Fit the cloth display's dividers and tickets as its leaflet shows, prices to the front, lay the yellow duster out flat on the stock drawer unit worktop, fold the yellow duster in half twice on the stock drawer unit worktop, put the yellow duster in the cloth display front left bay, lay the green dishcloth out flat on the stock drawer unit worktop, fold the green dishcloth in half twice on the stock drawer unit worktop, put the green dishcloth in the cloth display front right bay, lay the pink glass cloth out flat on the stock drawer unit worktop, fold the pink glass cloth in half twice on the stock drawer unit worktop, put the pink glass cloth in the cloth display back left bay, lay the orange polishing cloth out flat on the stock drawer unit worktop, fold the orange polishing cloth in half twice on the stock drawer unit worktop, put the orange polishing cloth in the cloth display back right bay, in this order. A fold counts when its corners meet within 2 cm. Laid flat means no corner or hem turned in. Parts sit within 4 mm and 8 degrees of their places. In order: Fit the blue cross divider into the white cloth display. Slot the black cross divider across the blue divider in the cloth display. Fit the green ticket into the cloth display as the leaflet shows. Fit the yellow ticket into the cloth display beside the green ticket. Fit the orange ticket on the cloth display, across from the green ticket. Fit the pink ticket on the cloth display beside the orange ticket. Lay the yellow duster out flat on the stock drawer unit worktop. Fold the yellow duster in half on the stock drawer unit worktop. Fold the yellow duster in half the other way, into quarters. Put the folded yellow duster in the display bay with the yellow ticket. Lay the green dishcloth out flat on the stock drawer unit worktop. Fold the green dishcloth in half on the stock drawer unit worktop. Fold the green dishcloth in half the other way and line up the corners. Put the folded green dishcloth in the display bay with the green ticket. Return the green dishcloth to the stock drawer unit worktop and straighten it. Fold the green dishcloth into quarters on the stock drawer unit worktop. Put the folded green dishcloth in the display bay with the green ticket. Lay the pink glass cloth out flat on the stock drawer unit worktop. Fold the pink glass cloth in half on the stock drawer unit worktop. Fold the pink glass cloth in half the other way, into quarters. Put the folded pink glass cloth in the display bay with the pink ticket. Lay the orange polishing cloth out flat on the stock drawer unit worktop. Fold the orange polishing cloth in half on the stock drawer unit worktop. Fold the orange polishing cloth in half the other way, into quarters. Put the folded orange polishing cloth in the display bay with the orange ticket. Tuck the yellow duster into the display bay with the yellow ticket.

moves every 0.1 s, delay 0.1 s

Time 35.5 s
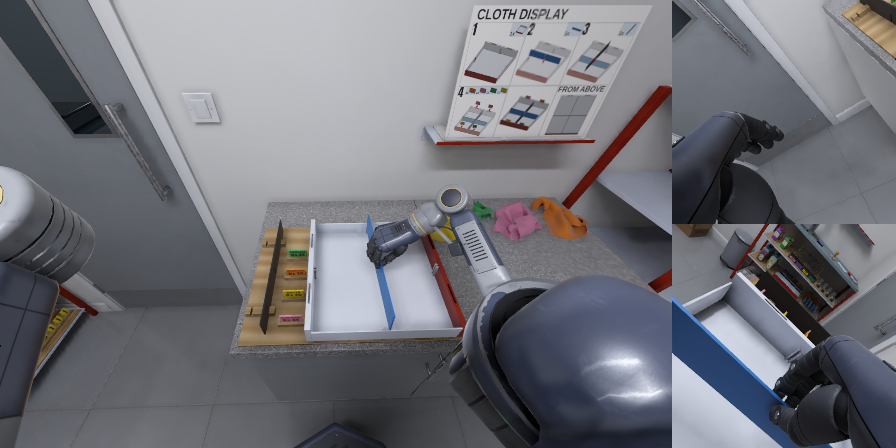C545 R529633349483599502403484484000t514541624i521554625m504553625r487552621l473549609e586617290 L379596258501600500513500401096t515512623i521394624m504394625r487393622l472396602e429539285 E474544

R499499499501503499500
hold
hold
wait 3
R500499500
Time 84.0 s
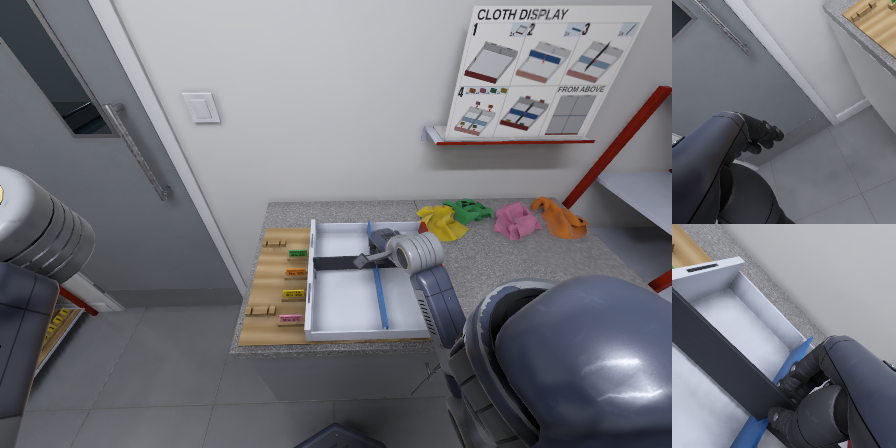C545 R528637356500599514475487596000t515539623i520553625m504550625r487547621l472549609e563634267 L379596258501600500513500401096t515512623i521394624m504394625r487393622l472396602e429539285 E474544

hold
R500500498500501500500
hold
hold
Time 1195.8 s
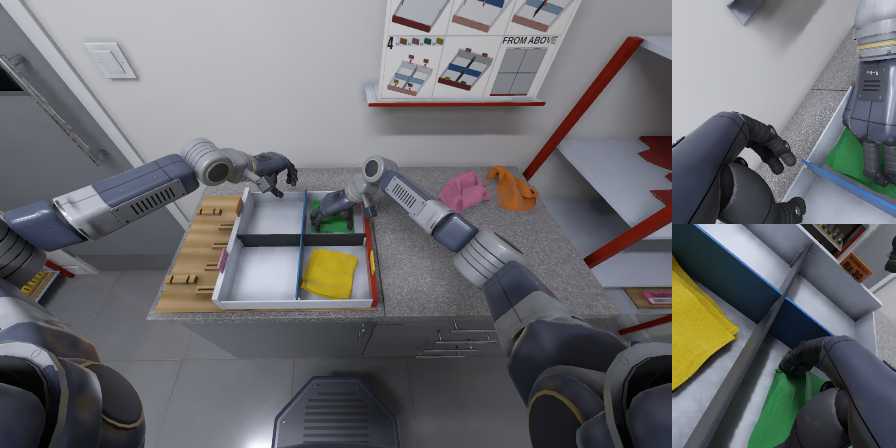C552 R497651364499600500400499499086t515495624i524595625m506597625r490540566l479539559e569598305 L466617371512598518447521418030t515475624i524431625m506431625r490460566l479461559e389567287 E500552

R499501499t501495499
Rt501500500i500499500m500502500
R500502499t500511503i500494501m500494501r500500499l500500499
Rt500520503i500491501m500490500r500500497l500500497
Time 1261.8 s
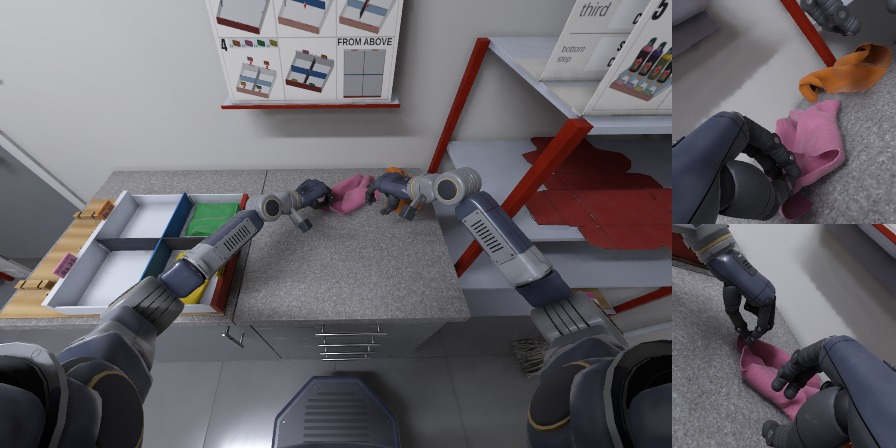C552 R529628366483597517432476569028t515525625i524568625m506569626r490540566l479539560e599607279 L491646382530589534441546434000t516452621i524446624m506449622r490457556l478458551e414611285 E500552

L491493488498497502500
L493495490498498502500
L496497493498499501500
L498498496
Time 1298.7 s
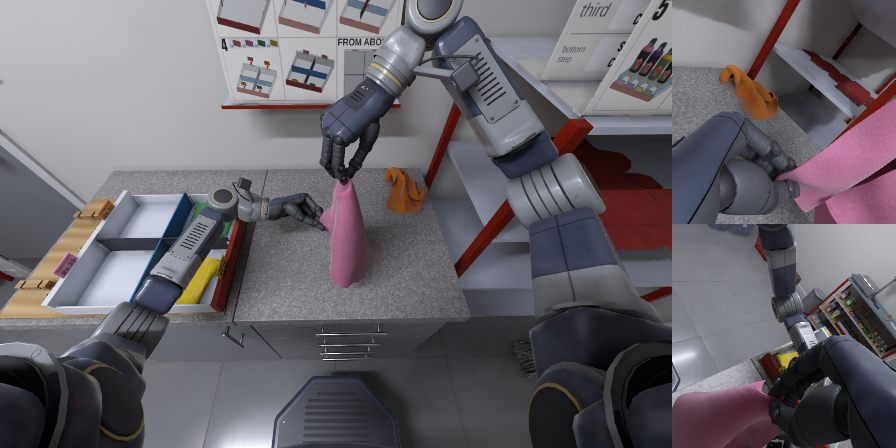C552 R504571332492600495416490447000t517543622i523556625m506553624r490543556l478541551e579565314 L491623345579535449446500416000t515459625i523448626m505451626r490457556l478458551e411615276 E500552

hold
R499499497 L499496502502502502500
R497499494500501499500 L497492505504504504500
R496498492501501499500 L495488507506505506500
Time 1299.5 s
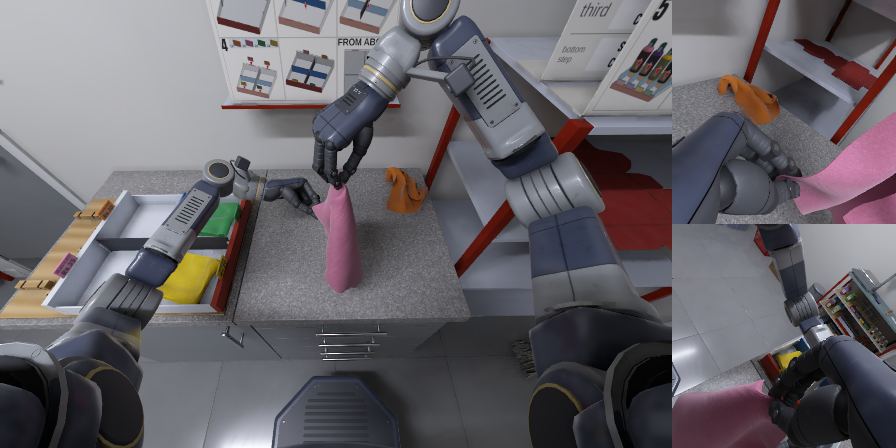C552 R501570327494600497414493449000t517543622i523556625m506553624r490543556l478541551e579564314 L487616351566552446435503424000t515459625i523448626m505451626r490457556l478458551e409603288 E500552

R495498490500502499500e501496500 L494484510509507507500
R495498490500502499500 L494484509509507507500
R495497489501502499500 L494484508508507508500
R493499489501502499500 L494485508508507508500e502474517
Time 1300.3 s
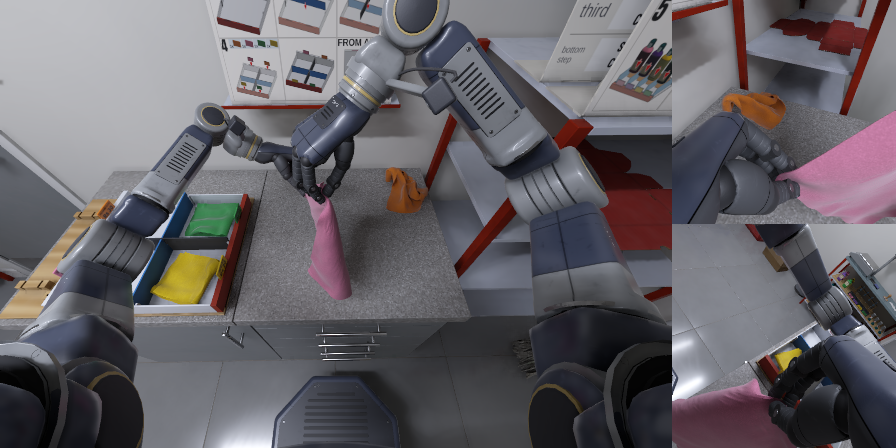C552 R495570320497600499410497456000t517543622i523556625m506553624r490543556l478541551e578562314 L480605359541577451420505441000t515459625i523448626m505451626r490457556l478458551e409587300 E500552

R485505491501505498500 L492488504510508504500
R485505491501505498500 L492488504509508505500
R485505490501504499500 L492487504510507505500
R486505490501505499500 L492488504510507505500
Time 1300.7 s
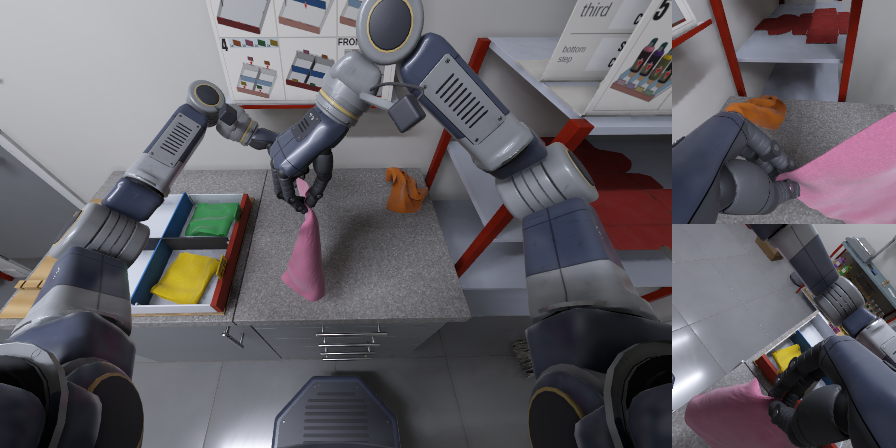C552 R487573316500600500407500463000t517543622i523556625m506553624r490543556l478541551e574562315 L476600362529587460412507453000t515459625i523448626m505451626r490457556l478458551e410579303 E500552

R486505491501505499500 L492488503510508505500
R485507492501504498500e493495502 L493489502510508504500
R485510494501505498500 L493491501510506503500
R485512494501505499500 L493493499510505503500
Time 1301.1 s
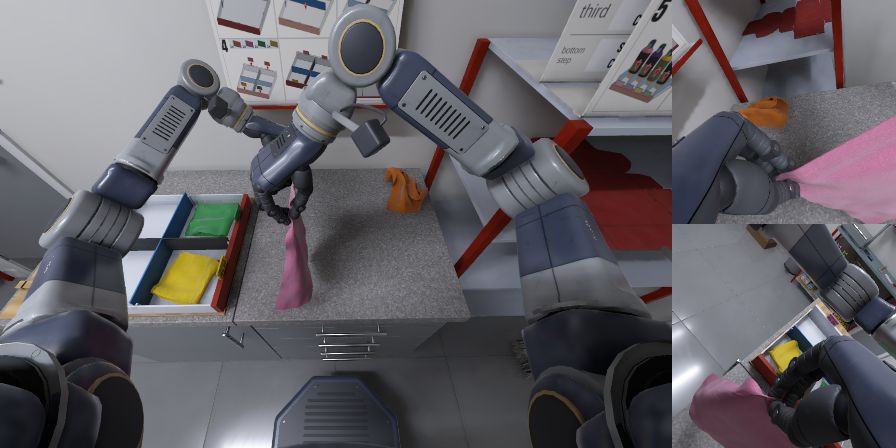C552 R481577313503600501405504470000t517543622i523556625m506553624r490543556l478541551e570561316 L472596364519594471407508464000t515459625i523448626m505451626r490457556l478458551e409575304 E500552

R485514494500504499500 L493495498510506502500
R484514495500504498500 L493495499510506502500
R484514495501505498500 L493495499509505502500
R485515495501505499500 L494494498509505502500
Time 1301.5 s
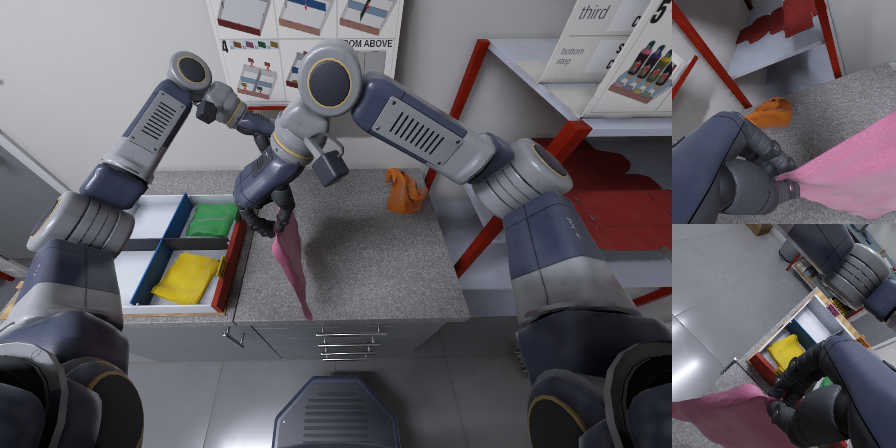C552 R473584312506600502403507477000t517543622i523556625m506553624r490543556l478541551e565562317 L468594364514598483404509473000t515459625i523448626m505451626r490457556l478458551e407574302 E500552

R485515494500504499500 L494494498510505501500
R485514494500504499500 L494494499510506501500e493497496
R485514495501505499500e489500501 L493495499510505502500
R489511496501504499500t500514494e492497501 L495496499508504502500
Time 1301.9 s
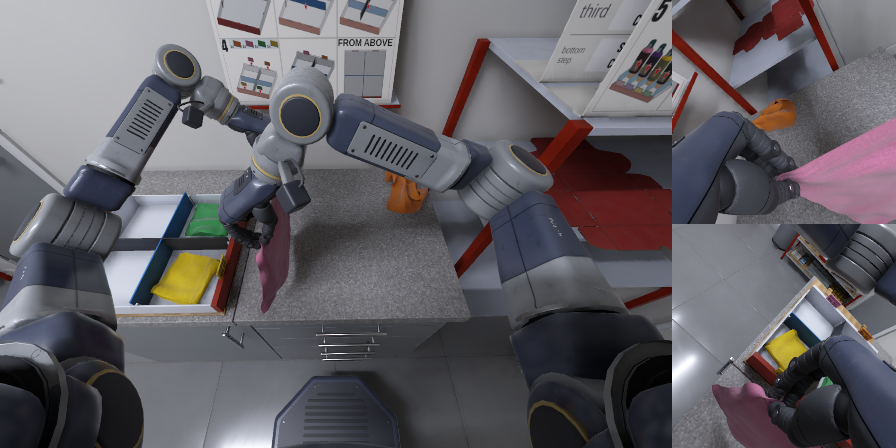C552 R467589310508600501402508482000t517543622i523556625m506553624r490543556l478541551e561562318 L465592364512599495402510482000t515459625i523448626m505451626r490457556l478458551e404573301 E500552

R493507496500502499500 L497498498505503501500
R497503497
L501497500
R502500498
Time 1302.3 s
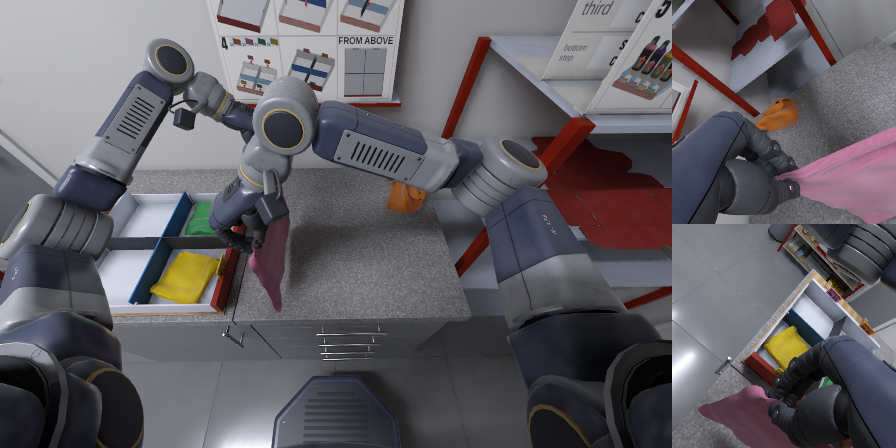C552 R464591309510600501402510485000t517543622i523556625m506553624r490543556l478541551e558561318 L464591364510599501402510485000t515459625i523448626m505451626r490457556l478458551e402572300 E500552

hold
hold
hold
hold
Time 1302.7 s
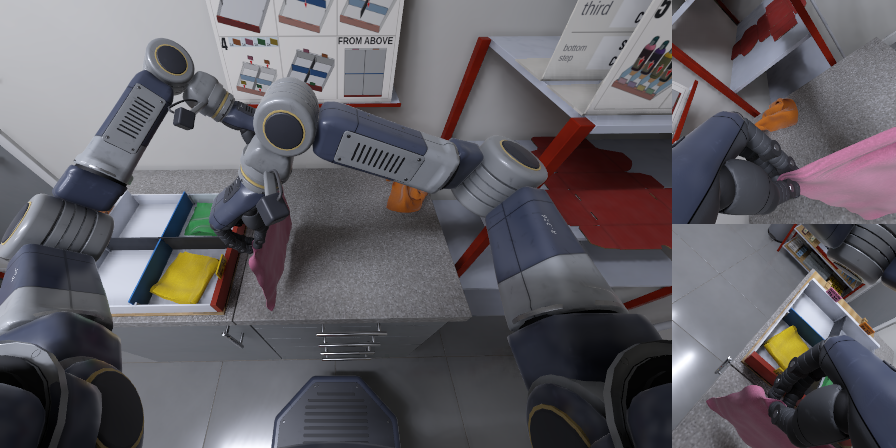C552 R464591309510600501402510485000t517543622i523556625m506553624r490543556l478541551e558561318 L464590364510599501402510486000t515459625i523448626m505451626r490457556l478458551e402572300 E500552

hold
hold
hold
hold
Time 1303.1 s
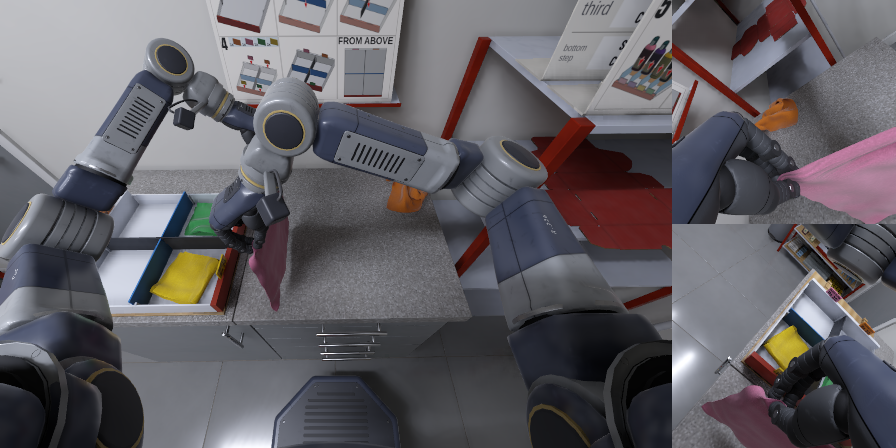C552 R464591309510600501402510485000t517543622i523556625m506553624r490543556l478541551e558561318 L464590364510599501402510486000t515459625i523448626m505451626r490457556l478458551e402572300 E500552

R501499498
hold
hold
hold
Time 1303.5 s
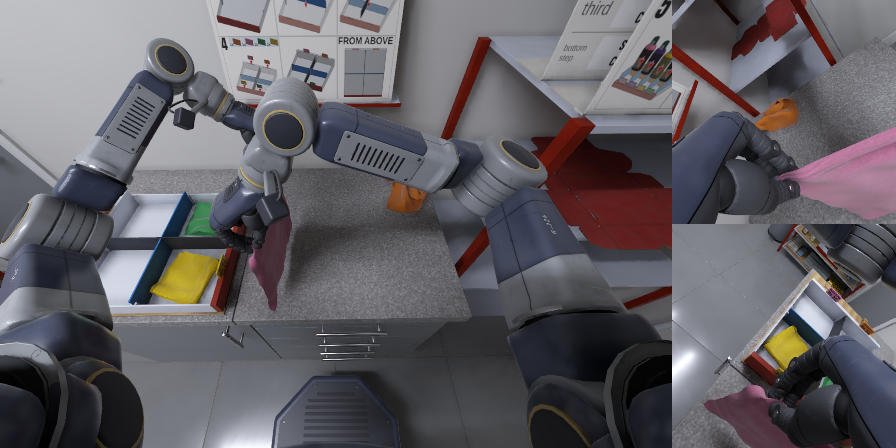C552 R464591309510600501402510485000t517543622i523556625m506553624r490543556l478541551e558561318 L464590364510599501402510486000t515459625i523448626m505451626r490457556l478458551e402572300 E500552

hold
hold
hold
hold
R498502501500501500500 L498502501500501500500
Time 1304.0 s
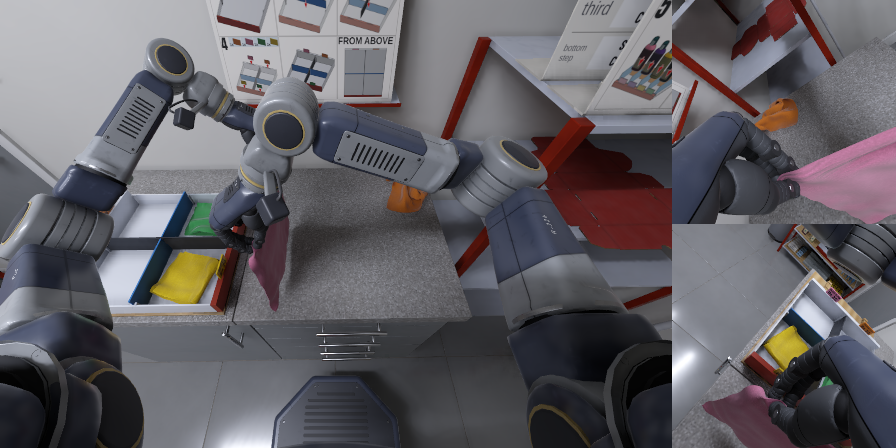C552 R464591309510600501402510485000t517543622i523556625m506553624r490543556l478541551e558561318 L464590364510599501402510486000t515459625i523448626m505451626r490457556l478458551e402572300 E500552

R494505504500502500500 L494505504
R490507507500503499500 L490508507500502500500
R489509509500503499500 L489510508
R495512507 L495511507500501500500
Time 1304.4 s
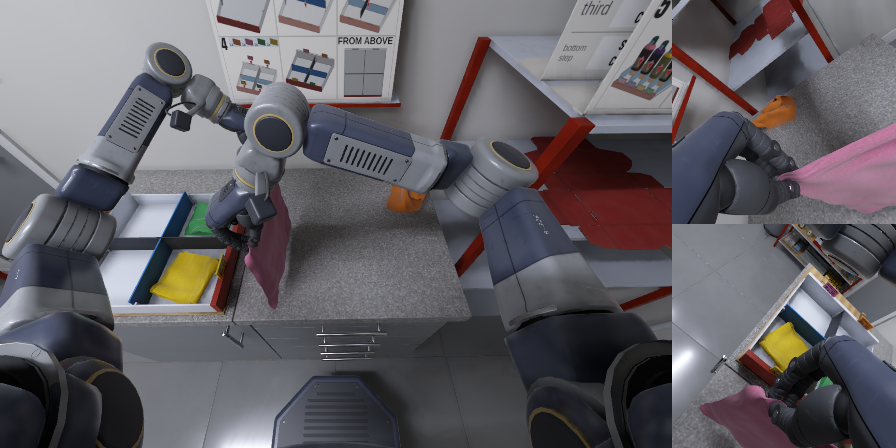C552 R460594313511599501401511489000t517543622i523556625m506553624r490543556l478541551e554562318 L459594367510599501401510488000t515459625i523448626m505451626r490457556l478458551e403573300 E500552

R504513504501501500500 L504512504500501500500
R512512501501501500500 L512512501
R517513499 L517512499
R519513498 L519513498e506505502
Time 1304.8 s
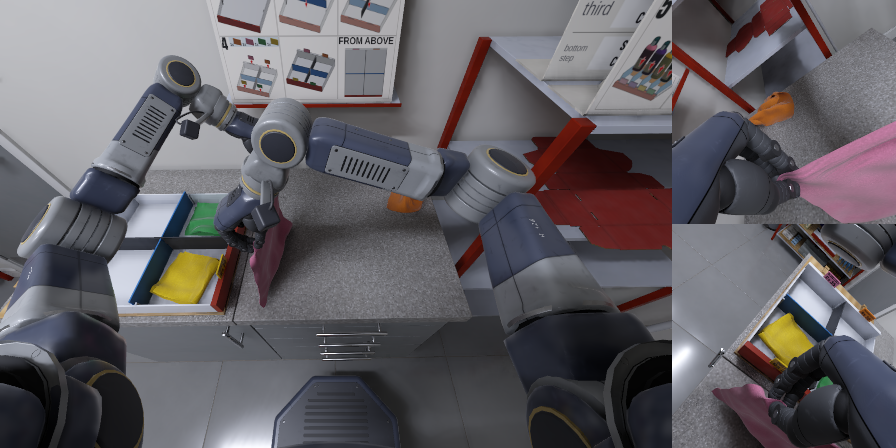C552 R464600314511599502401511490000t517543622i523556625m506553624r490543556l478541551e558566318 L463600369510599501401510489000t515459625i523448626m505451626r490457556l478458551e406576301 E500552

R518513498 L518514499
R518513498 L517513499
R518513498e519508496 L518513499
R519512499 L519511499
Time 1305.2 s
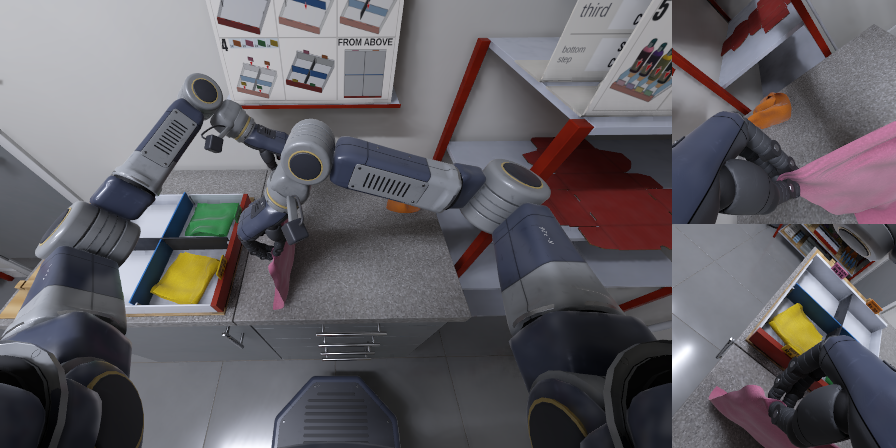C552 R471607314511599502401511490000t517543622i523556625m506553624r490543556l478541551e567570316 L471606369510599501401510489000t515459625i523448626m505451626r490457556l478458551e408579302 E500552

R519512499 L518511498
R518513499 L518512498
R518513498 L518512499
R517513498 L517512499
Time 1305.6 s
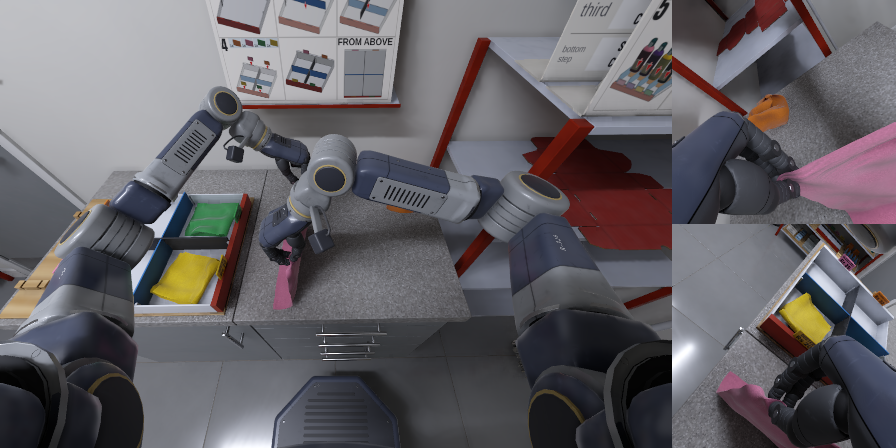C552 R479613314511599502401511490000t517543622i523556625m506553624r490543556l478541551e574574314 L478612369510599501401510489000t515459625i523448626m505451626r490457556l478458551e412582303 E500552

R516514498 L517513499
R517515498 L516514499e508504503
R517515499e516507491 L516515499e508503503
R517514499 L516514499501500500500
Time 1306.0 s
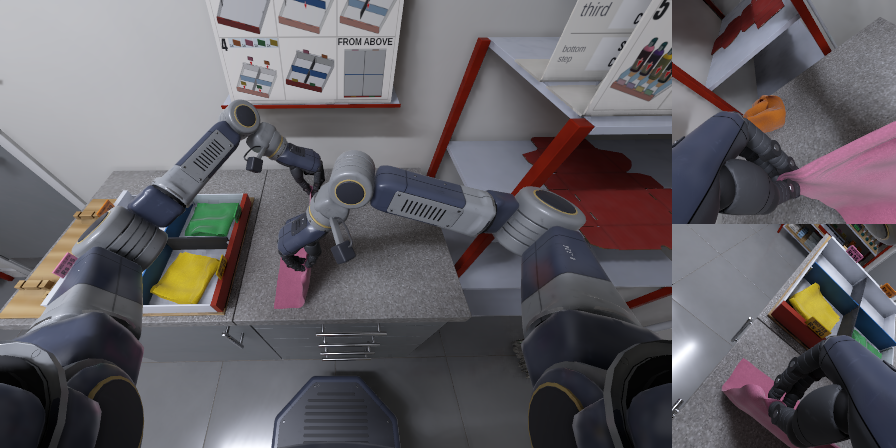C552 R486619314511599502401511490000t517543622i523556625m506553624r490543556l478541551e581579310 L485618369510599501401510489000t515459625i523448626m505451626r490457556l478458551e415584304 E500552

R516514499 L517514499
R516514498 L517514499
R516514499 L517514499
R517514499 L516514499
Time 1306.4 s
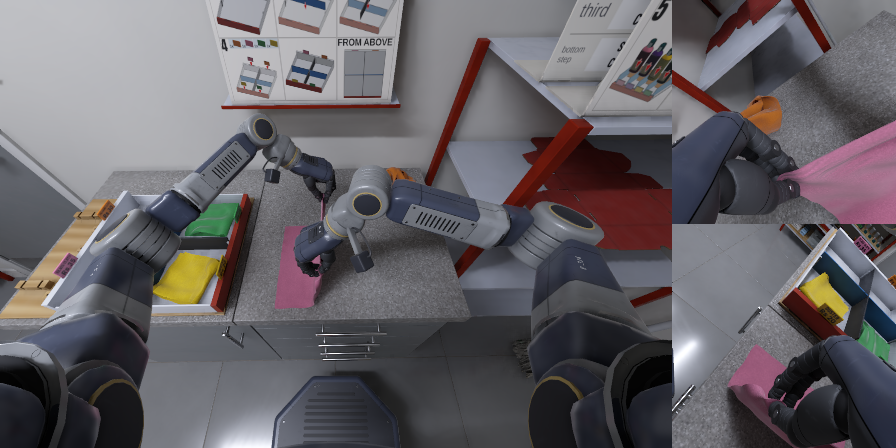C552 R492625314511599502401511490000t517543622i523556625m506553624r490543556l478541551e587582307 L492624369510599501401510489000t515459625i523448626m505451626r490457556l478458551e418587305 E500552

R516514498 L516513499
R516514498 L516514498
R516515498500500501500 L516514499500500501500
R516514499e514506486 L516514499
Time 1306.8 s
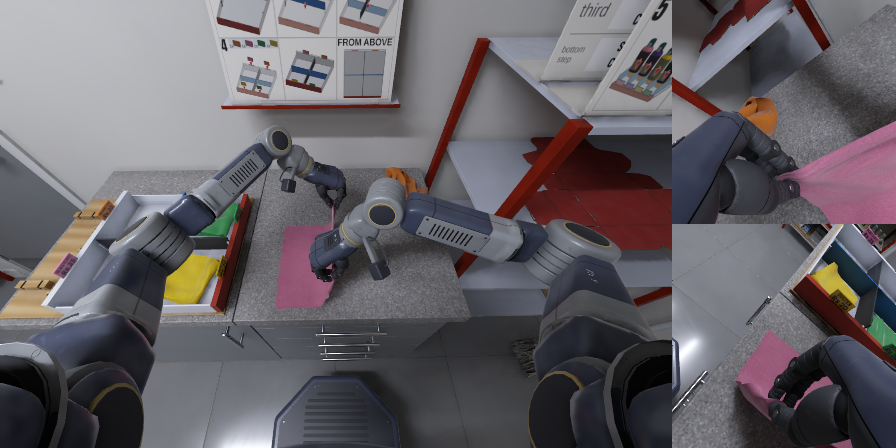C552 R500632314510599502401510490000t517543622i523556625m506553624r490543556l478541551e595588299 L500632369509600501401509489000t515459625i523448626m505451626r490457556l478458551e424590306 E500552

R516514499 L516514499
R516514499 L515514499
R516514498 L515513499
R517513499499500501500 L517512498501500501500
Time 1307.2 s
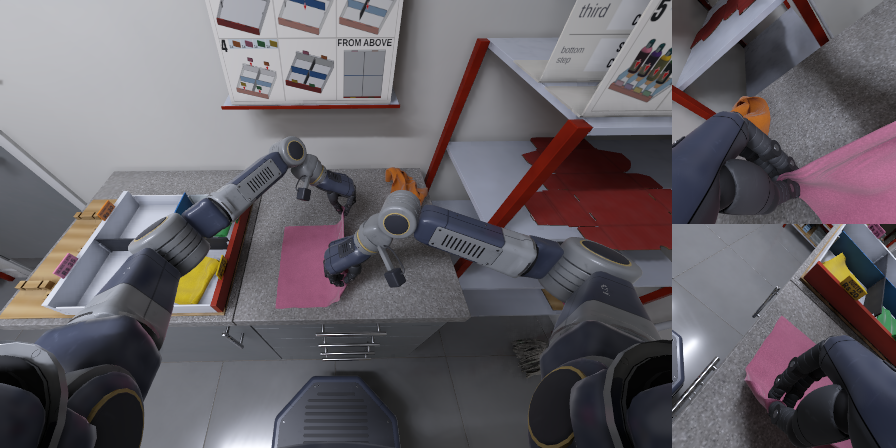C552 R507639315510600502401510490000t517543622i523556625m506553624r490543556l478541551e600590293 L507638369509600501401509489000t515459625i523448626m505451626r490457556l478458551e430592307 E500552

R518512499 L517512499
R518512499 L518512499e516499505
R518511499 L518512499500500500500
R518511498e511502485 L518511499
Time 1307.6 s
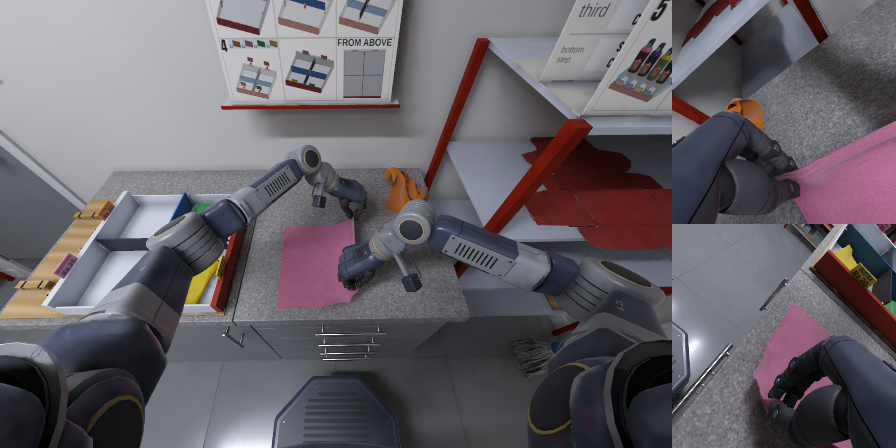C552 R515644315509600501401509490000t517543622i523556625m506553624r490543556l478541551e605593286 L515644369508600501401508489000t515459625i523448626m505451626r490457556l478458551e436592309 E500552

R518511498500500501500e511501484 L517510499500500501500
R518510499 L517510499
R519510499 L518509500
R519509499 L519508500
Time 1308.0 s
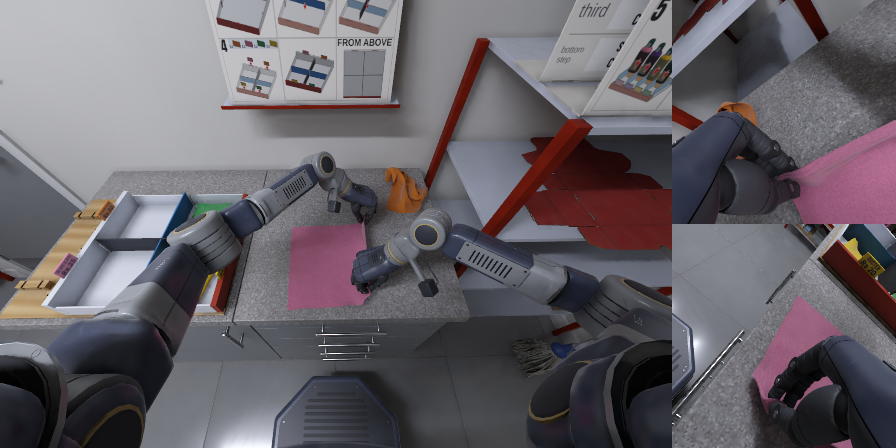C552 R523649315507600501401507490000t517543622i523556625m506553624r490543556l478541551e610594278 L523649369507600500401507489000t515459625i523448626m505451626r490457556l478458551e445592310 E500552

R519507499 L518506499
R515504498 L515504498
R510503498 L510502499
L504500499
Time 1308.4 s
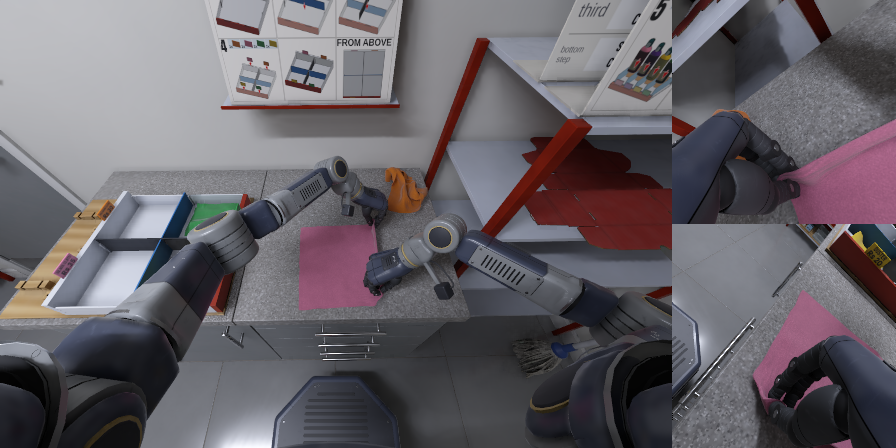C552 R530652315507600501401507490000t517543622i523556625m506553624r490543556l478541551e612595273 L529651369507600500401507489000t515459625i523448626m505451626r490457556l478458551e452592310 E500552

R500500499
hold
hold
hold
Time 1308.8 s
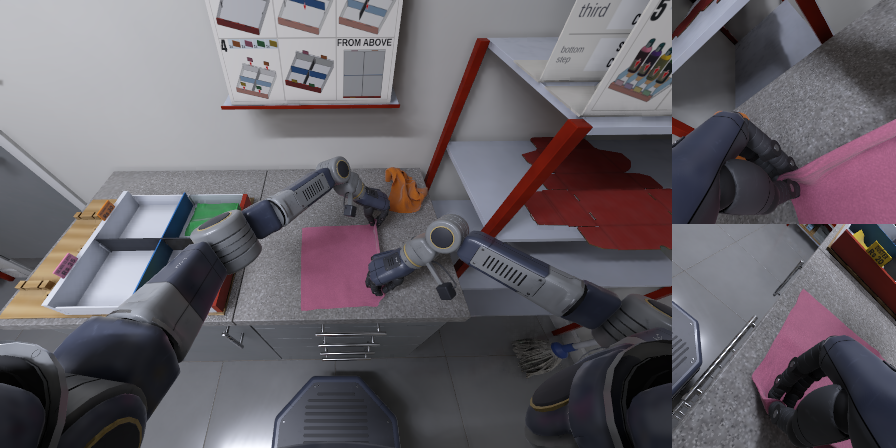C552 R531652315508600501401508490000t517543622i523556625m506553624r490543556l478541551e612595273 L530651369507600501401507489000t515459625i523448626m505451626r490457556l478458551e452591310 E500552

R502499498 L501499499
R503499499t500508497i499494498m500497499r500500502l500500501 L503499499t502482493i498509496m500507495r500501502l500501501
R504500499t499496501i500502500m500505501r500499503l500499503 L505499499t500498497i500497499m501495498r500501504l501502505
R505500499t498491502i501504500m500507502r500498508l500499505 L505499499t500500498i500498499m501496499r500504507l500501506
R505499498t498481502i501514500m500516501r500499505l500499504 L504498499t499511499i500490499m501488500r500502508l501502507
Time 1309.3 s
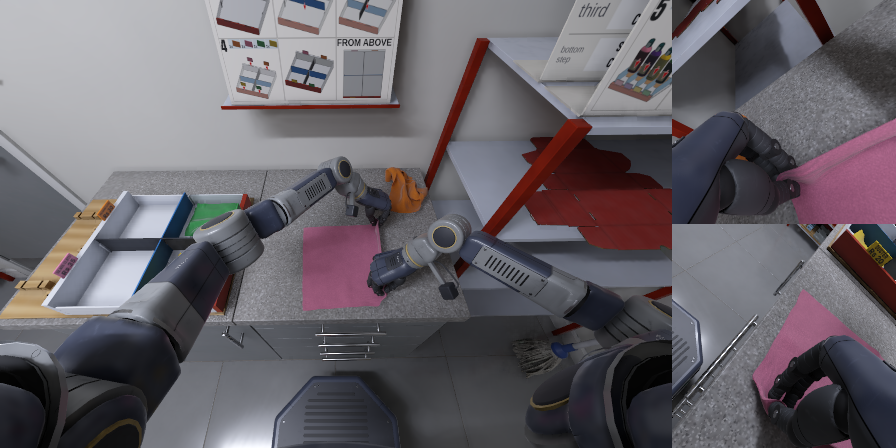C552 R532652315508600501401508490000t516541623i523556625m506556624r490542559l478541553e613594271 L532651369507600501401507489000t516459624i524446626m506448625r490458559l478460554e454591310 E500552

R505498499t499491501i501505500m500506501 L505498498t499507500i500494500m501493501r500501505
R505498499t500489500i500509500m500509500r500500502l500500502 L505497498t499513500i500489500m500488500r500499503
R505496499 L505496498t500511500i500489500m500489500r500500501l500500501
R505493499t500495500r500500502 L505493498i500491500r500500501
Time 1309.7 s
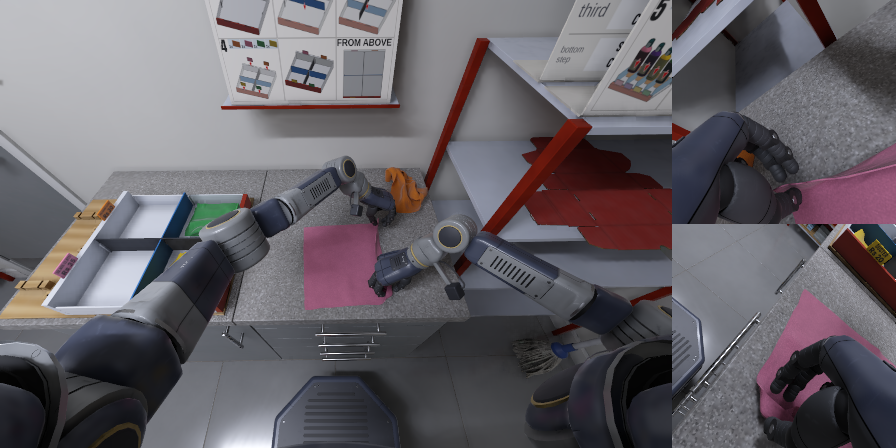C552 R535652315508600501401508490023t515528624i524565625m506566625r490541563l478540557e614594270 L534651370507600501401507489014t515468624i524438625m507438625r490460565l479461559e456590310 E500552

R504491499r500500502l501500501 L504490498
R503487499e504492502 L503486498
R502483499e505490503 L501482498
R500479499l500499501e504490504 L499479499
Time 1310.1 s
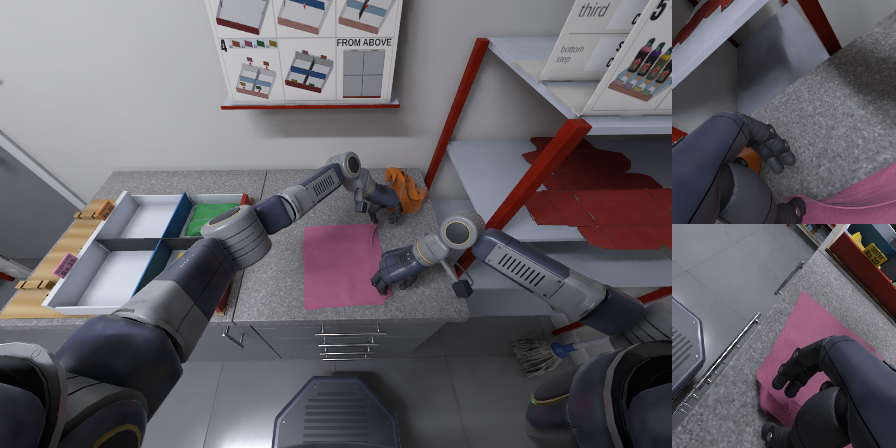C552 R537646315508600501401508490032t515523624i524570625m506570625r490541566l479540558e616590269 L536646369507600501401507489032t515476624i524430625m506429625r490460566l479461560e456588311 E500552

R499478499 L498478499
R499486499 L499485499
R499495499
hold
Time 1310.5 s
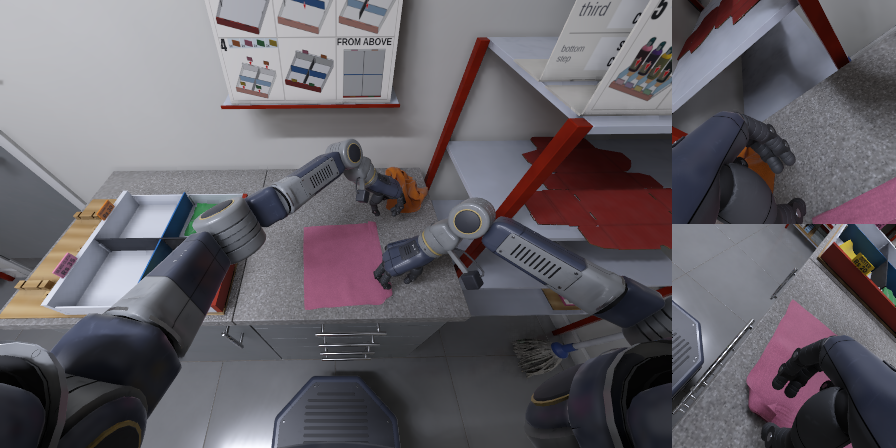C552 R537640315508600501401508490032t515523624i524570625m506570625r490541566l478539559e617588270 L536639370507600501401507489032t515477624i524430625m506429625r490460566l479461560e455586312 E500552

hold
hold
hold
R498499499 L498499498
L497499498e498496501
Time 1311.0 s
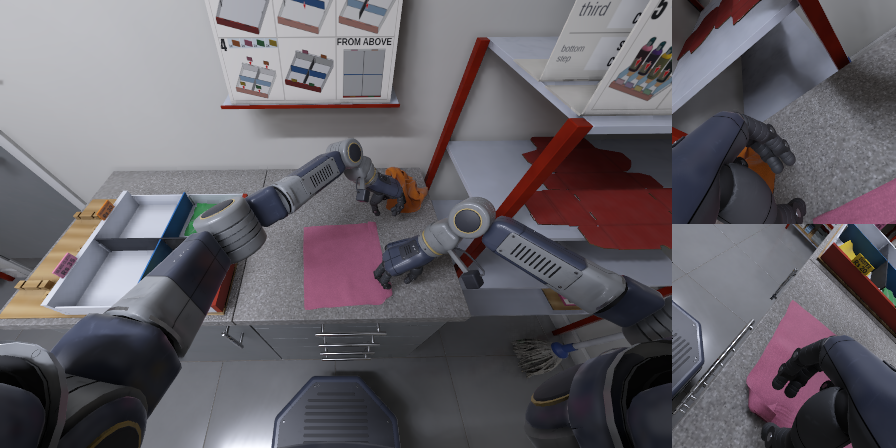C552 R537639315508600501401508490032t515523624i524570625m506570625r490541566l478539559e617588270 L536639369507600501401507489032t515477624i524430625m506429625r490460566l479461560e455586312 E500552

R498499499 Le499496501
hold
hold
hold
R497500500500503499500t500499500i500501500m500501500 L496499499500500499500t500501500i500499500
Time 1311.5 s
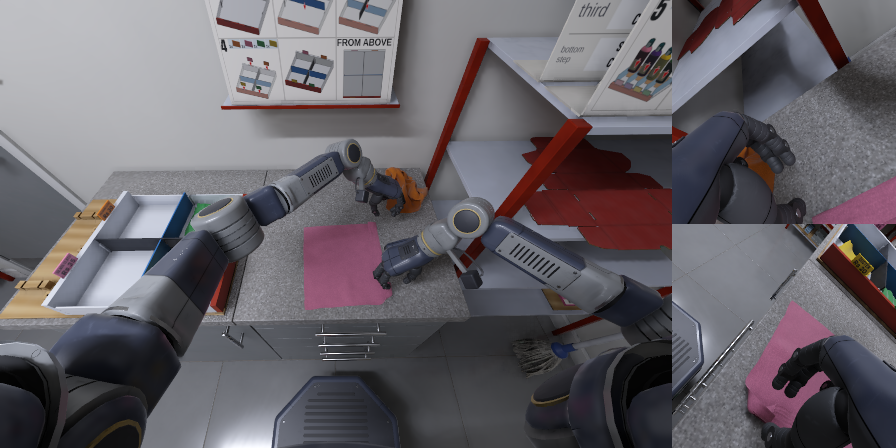C552 R537640315508600501401508490032t515523624i524570625m506570625r490541566l478539559e617588271 L536639369507600501401507489032t515477624i524430625m506429625r490460566l479461560e454585312 E500552

R494501502500506497500t500498500i500503500m500502500 L493500499501499497500t500503500i500498500m500498500
R491501503500508496500m500502500 L489502498501499495500
R489501504500510495500t500497500i500503500m500503500 L487503498501499493500t500503500i500497500m500497500
R488501504500510494500 L487503499501499493500
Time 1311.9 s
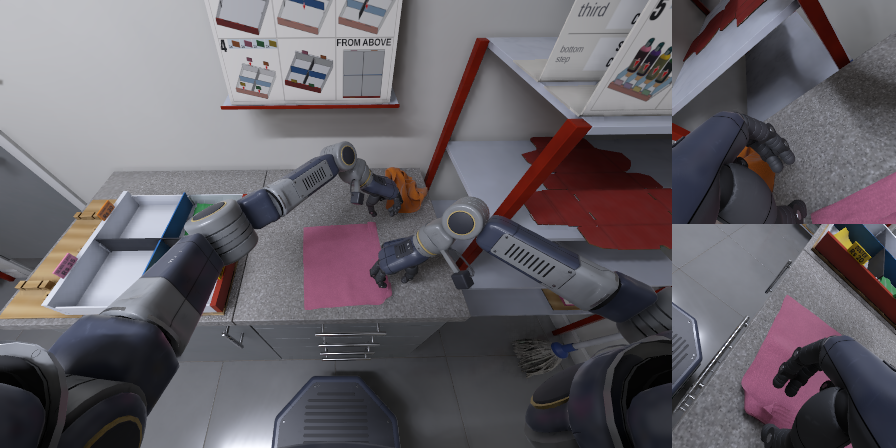C552 R534640316512599499401512500036t515521624i524573625m506572625r490541566l478539559e615587275 L533640369512599502401512488036t515479624i524428625m506428625r490460566l479461560e448589311 E500552

R489502503500510494500t500497500i500503500m500503500 L488503498501499493500t500503500i500497500m500497500
R489502503500511495500 L488503498501499493500
R490502503500511495500t500497500i500503500m500503500 L488504499500499493500t500503500i500497500m500497500
R491504503500511495500 L490505499500499493500
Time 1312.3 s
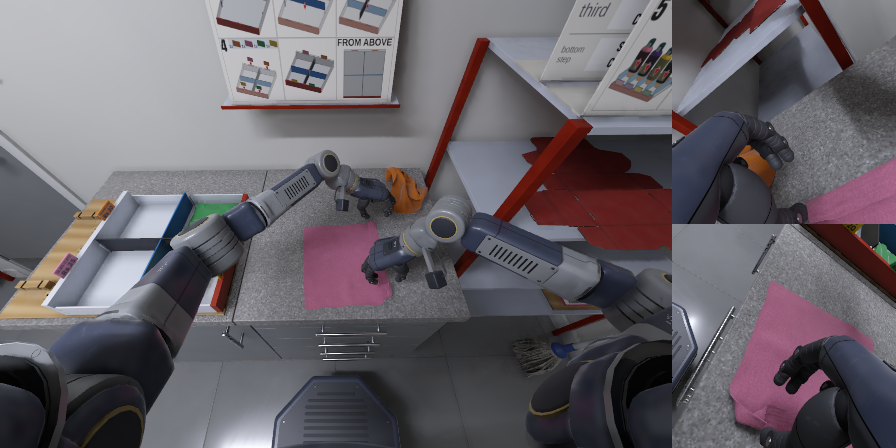C552 R530641318520598496403520516042t515518624i524576625m506576625r490541566l478539559e612586281 L528641369522597504404523487042t515482624i524424625m506424625r490460566l479461560e441596307 E500552

R492507503499511495500t500497500i500502500m500502500e491498515 L491508498501499493500t500502500i500498500m500498500
R494511502499510495500 L494511498502498493500
R495513501499510496500i500501500m500502500 L496513499501498493500t501502500i500498500m500498500
R496514500499511496500i500501500m500501500 L497514499501499492500i500499500
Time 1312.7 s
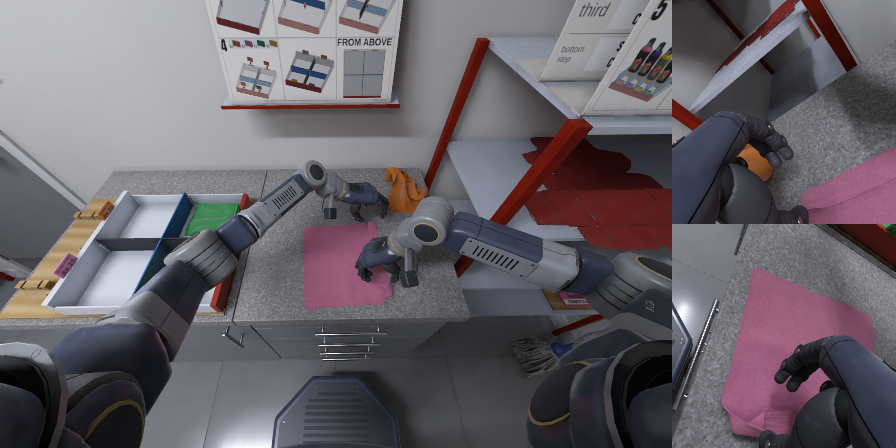C552 R528645319527596491409528530047t515516624i524578625m506578625r490541566l478539559e608587286 L526646369533594506407533485047t514484624i524422625m507422625r490460566l479461560e439602303 E500552

R497514500499511496500t500499500i500501500m500501500 L498515498501499492500i500499500
R498512499499508496500 L498512498501499494500
R499508499499505497500 L498508499501499496500
R499503499500503499500
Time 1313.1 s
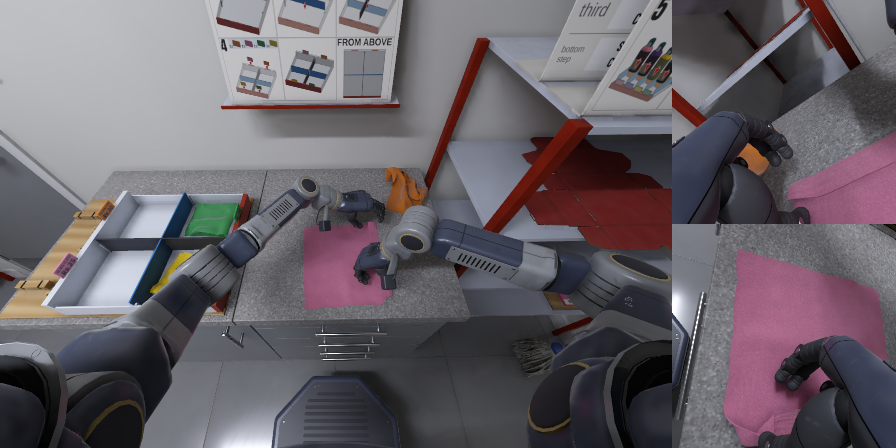C552 R527651319530594485416534542049t514515624i524579625m506579625r490541566l478539559e605589288 L525651369542590508411543484049t515485624i524421625m507421625r490460566l479461560e440607299 E500552

R499500499
Lt500501501
hold
hold
Lt499502500
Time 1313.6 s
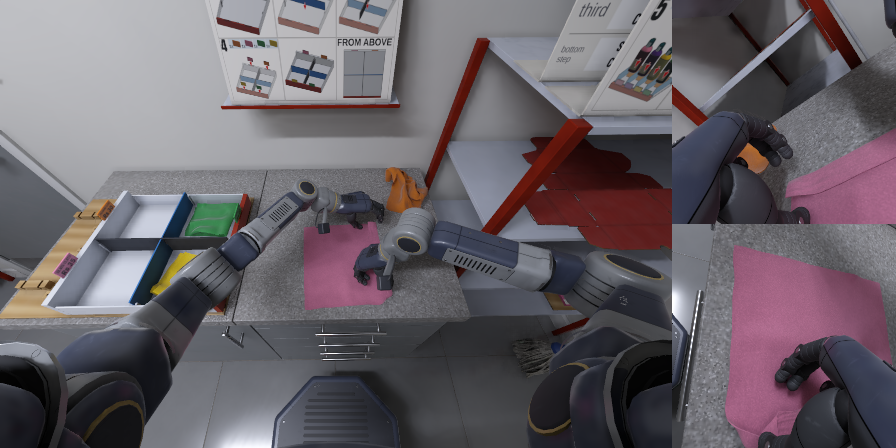C552 R527651319530594485417534544049t514515624i524579625m506579625r490541566l478539559e605589288 L525652370543590508411543484049t515485624i524421625m507421625r490460566l479461560e440607299 E500552

R500500499
hold
hold
R500499499
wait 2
Lt500503500
R499500500
R499501500
R499501499
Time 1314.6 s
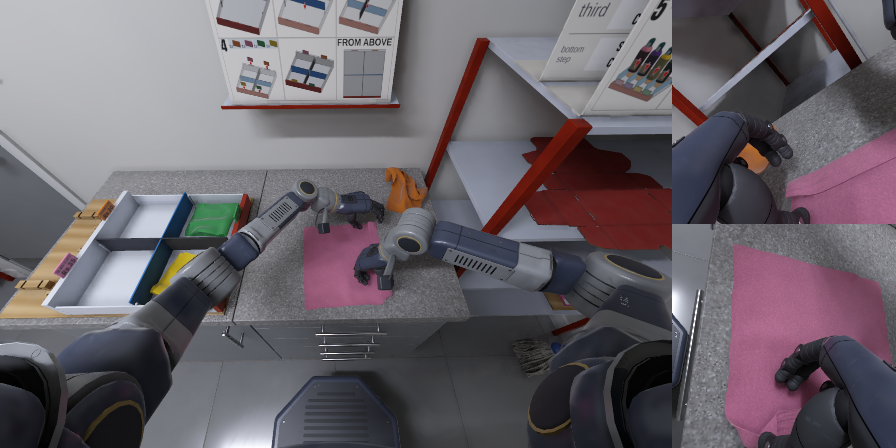C552 R527652320530594485417534544049t514515624i524579625m506579625r490541566l478539559e605589288 L525652370543590508411543484049t515485624i524421625m507421625r490460566l479461560e440607299 E500552

R500501498
hold
hold
R499500499
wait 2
Lt500503501
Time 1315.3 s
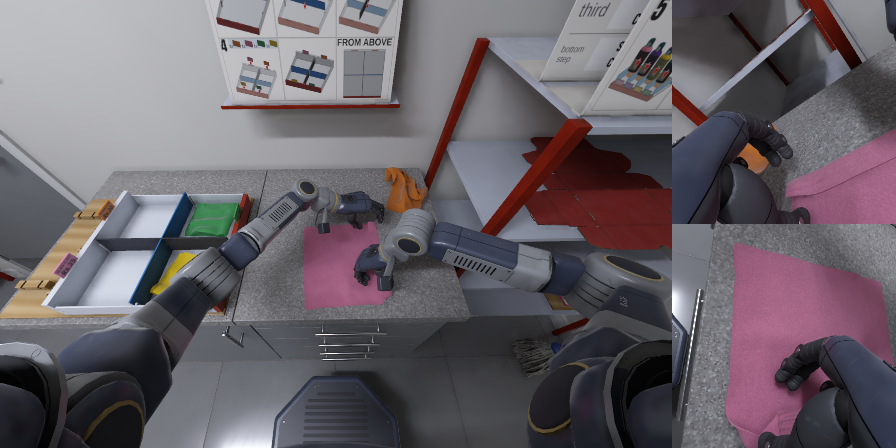C552 R527652319530594485417534544049t514515624i524579625m506579625r490541566l478539559e605590288 L525652370543590508411543484049t515485624i524421625m507421625r490460566l479461560e440607299 E500552

L501500498
R500500499 L504500498
R500501499 L507501498t500503500
L510501499t500503500
L513501499
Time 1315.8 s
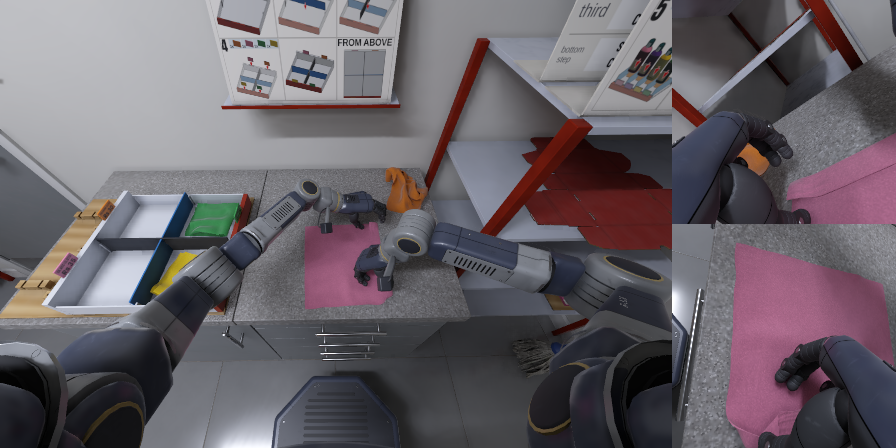C552 R527652319530594485417534544049t514515624i524579625m506579625r490541566l478539559e606590288 L527651370542590508411543484050t515486625i524421625m507421625r490460566l479461560e441607300 E500552

L514502498t500502500
R499500500 L513502498
R499501500 L513502498
L513502498e510496504
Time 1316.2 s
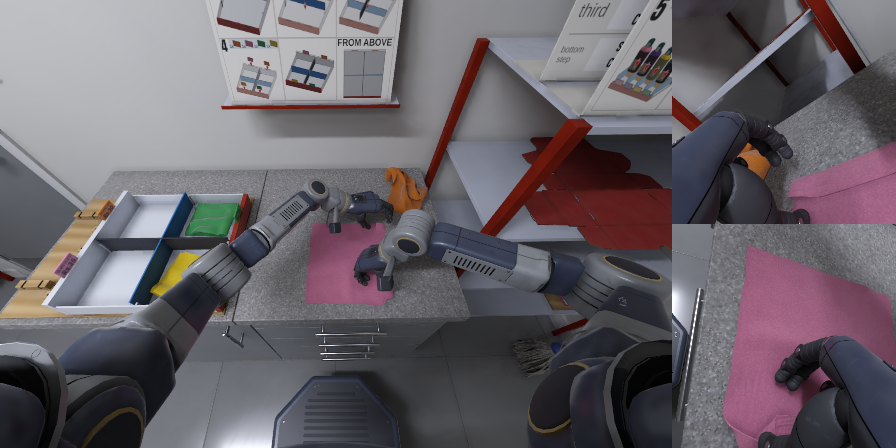C552 R527653320530594485417534544049t514515624i524579625m506579625r490541566l478539559e605590288 L533651370542590508411543484050t514486625i524421625m507421625r490460566l479461560e445606301 E500552

R500500499 L513502498
L513501498
Ri500501500 L513501498
R500501499 L514501497t501502499
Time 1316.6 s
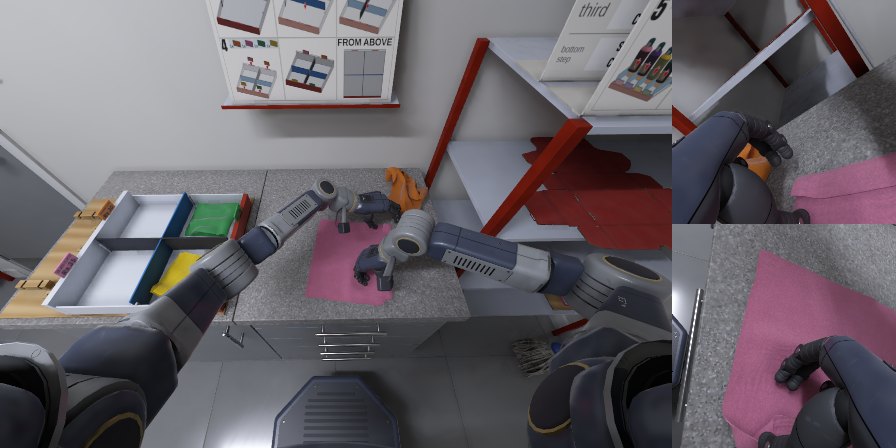C552 R527653320530594485417534544049t514515624i524578625m506579625r490541566l478539559e605590288 L539651370542590508411543484050t514486625i524421625m507421625r490460566l479461560e450604303 E500552

Ri500502501 L513502497
L513501497
L513501497
L513501496t500501501
